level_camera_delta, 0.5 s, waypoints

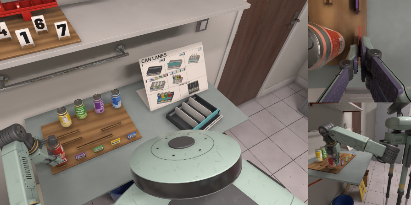R -381 869 476, 29 94 17, 48 1 -88, 2. Base. Camera 948, 3 72 69, 100 -4 0

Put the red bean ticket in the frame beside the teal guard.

R645452508500495500498 B500500500
